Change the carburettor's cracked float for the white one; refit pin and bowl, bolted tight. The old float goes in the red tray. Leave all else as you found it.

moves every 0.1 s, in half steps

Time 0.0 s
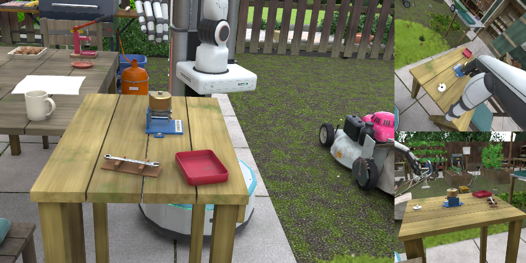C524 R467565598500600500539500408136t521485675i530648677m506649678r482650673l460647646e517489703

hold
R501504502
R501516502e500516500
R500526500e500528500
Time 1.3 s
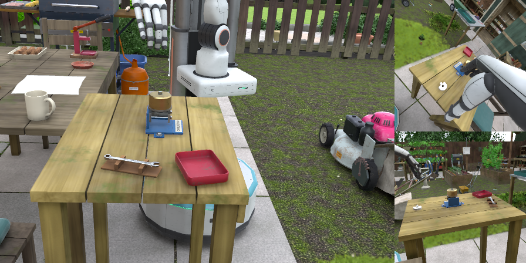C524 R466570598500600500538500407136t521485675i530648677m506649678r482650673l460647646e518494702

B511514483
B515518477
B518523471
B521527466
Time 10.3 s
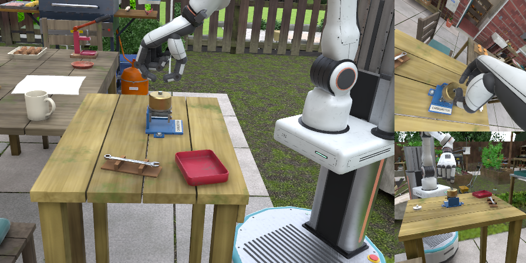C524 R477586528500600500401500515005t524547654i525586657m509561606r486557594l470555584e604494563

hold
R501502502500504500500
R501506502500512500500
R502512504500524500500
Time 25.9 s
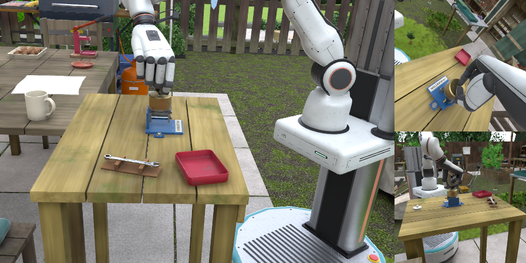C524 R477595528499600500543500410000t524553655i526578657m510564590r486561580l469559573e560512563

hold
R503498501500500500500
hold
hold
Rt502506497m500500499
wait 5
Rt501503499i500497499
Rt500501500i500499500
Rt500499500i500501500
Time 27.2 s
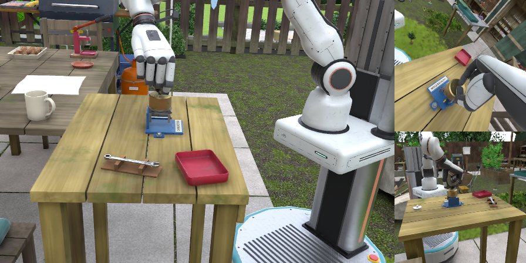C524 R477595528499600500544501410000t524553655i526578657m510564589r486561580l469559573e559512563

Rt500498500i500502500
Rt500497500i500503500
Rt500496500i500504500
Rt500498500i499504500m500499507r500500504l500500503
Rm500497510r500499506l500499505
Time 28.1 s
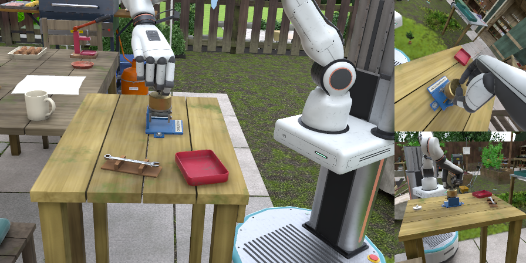C524 R477595528500600500538500407003t524549655i525585657m509562602r486558590l469556581e561511564

R500500504500584500500m500500503r500500503l501500502
R502498504501592502500l501499503
R504496503499596503500r500499501
R504496503498586505500
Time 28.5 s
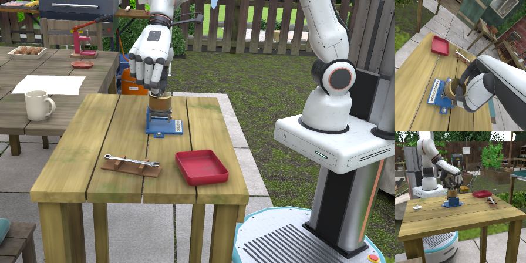C524 R477596529502600501481502402003t525549655i525585657m509562605r486558593l470556584e578501566

R504496503500576504500
R504496503500570504500
R504496503500562504500
R503496501502550504500
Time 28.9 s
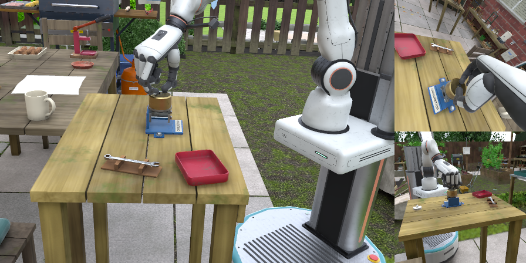C524 R477595529501600500427501432003t525549655i525585657m509562605r486557593l470556584e593496565

R503498501501542502500
R503498501501540502500
R503498501501540502500
R502498499501540502500
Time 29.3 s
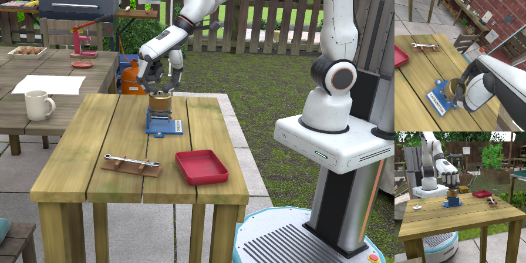C524 R477595530501600499409501458003t525549655i525585657m509562605r486557593l470556584e600495565

R503498501503540501500
R503498501503538501500
R503498501503536501500
R500498500503538501500
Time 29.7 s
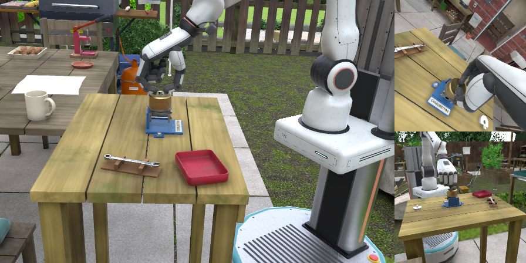C524 R477595530501600499401501486003t525549655i525585657m509562605r486557593l470556584e602494564

R500498500501540502500
R503498501501542502500
R503498501502550499500
R502498499502556499500
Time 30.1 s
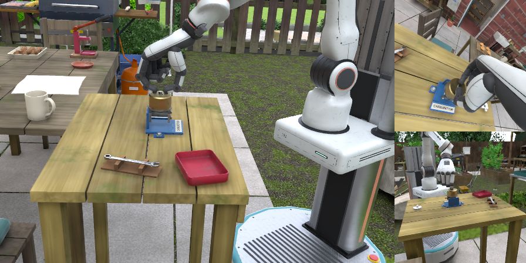C524 R478595530500600499401500515003t525549655i525585657m509562605r486557593l470556584e602494562

R502500499503558501500
R503500501503568501500
R503500501502584499500
R504500498503594496500
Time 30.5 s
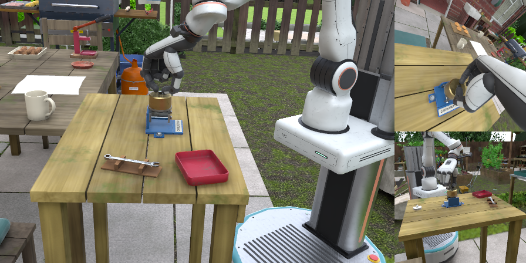C524 R478595530499600499426500567003t525549655i525585657m509562605r486557593l470556584e593496556

R504500498503596496500
R503502496501596497500
R504502498501596497500
R504502498500600496500
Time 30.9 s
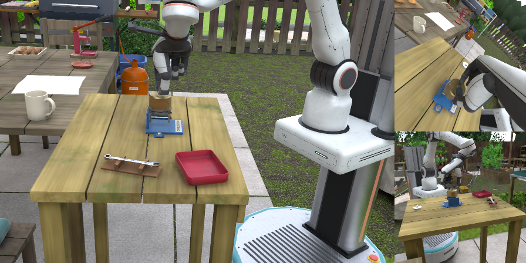C524 R478595529498600500490500600003t525549655i525585657m509562605r486557593l470556584e575505545

R503504496500598496500
R503504496500594496500
R503504496500570496500
R502502499499532498500
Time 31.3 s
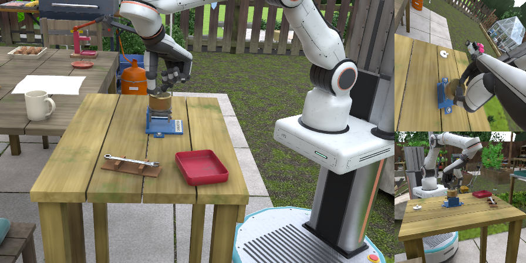C524 R478595529499600501550500587003t525549655i525585657m509562605r486557593l470556584e558518541

hold
hold
Rt500501500i500499500
R501500502t500505500i501494500
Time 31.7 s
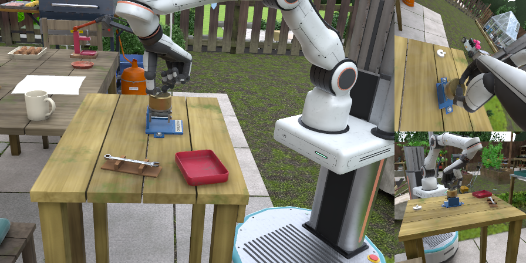C524 R478595529500600501556500583002t525549655i525584657m509562605r486557593l470556584e557519541

hold
Rt500504500i501494500
Rt500499499i500494499
Rt500500499i500498499
Rt500502498i500497497m500500499r500500499l500500499
Rt501505498i501495497m500500496r500500496l500500496
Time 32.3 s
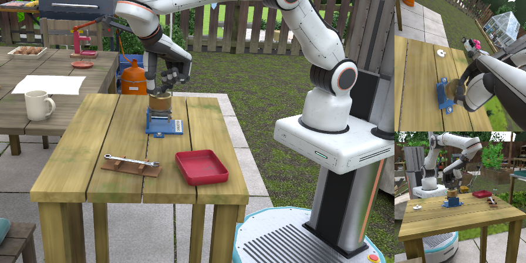C524 R478595529500600500556500583000t524552654i526579657m509562605r486557593l470556584e557519541

Rt501505498i501495497m500500495l501501496
Rt500503499i500497499m500500495r500500496l501501496
Rm500500495r500500496l501501497
R501498502500474500500t500504498i500496498m500500496r500500496l500501497
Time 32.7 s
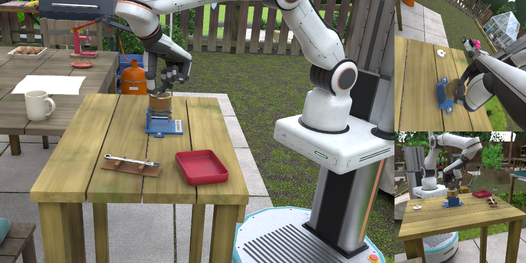C524 R478595529500600500554500584000t524553654i526578656m509562598r486557587l470557579e557519541

R502498504500436500500i501496498m500500496r500501496l500501497
R502498504500412500500t501505498m500500496r500501496l500501497
R502498504500402500500
R500498504501398502500t501506498i501495498m500501496r499501497l500501497
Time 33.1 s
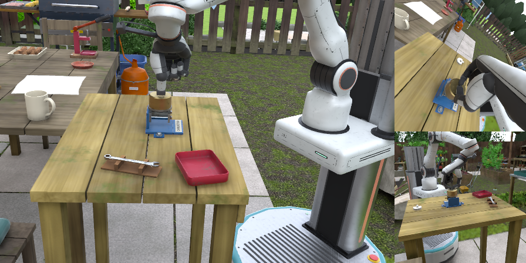C524 R478595529501600500500500600000t524553654i526578656m509562594r486558583l469558575e571508544

R499498503499402503500
R499498503499404503500m500501497r499502498l500501498
R499498503499406503500
R499498503499404503500i501494497m500501498r500502498
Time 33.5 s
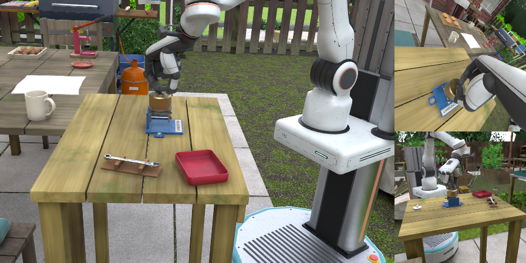C524 R478595530501600500426501567000t524553654i526578657m509563590r485560581l469559573e590498554

R499498503499412503500
R501498502499430503500
R500498500498442501500
R500498500498444501500
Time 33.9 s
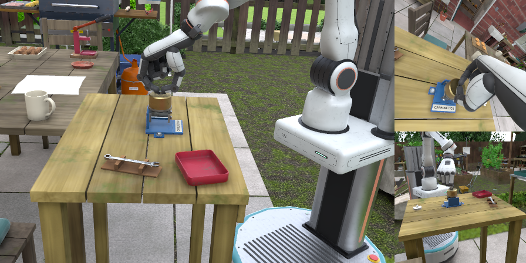C524 R477595530501600501402501520000t524553654i526578657m509564589r486560580l469559573e600495561

R500498500499448503500
R500498500499456503500
R501498502498462501500
R501498502498462501500
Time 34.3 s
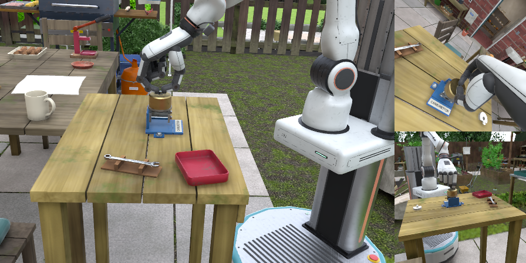C524 R477595530500600501401501490000t524553654i526578657m509564589r486560580l469559573e602494564

R500500500498462501500
R502500499497462499500
R502500499497462499500
R502500499498462501500
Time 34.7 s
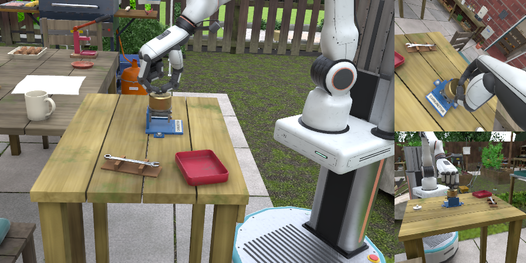C524 R477595530500600501409500458000t524553654i526578657m509564589r486560580l469559573e600494564

R502500499498460501500
R502500499497458499500
R502500499499458498500
R502498499500454500500
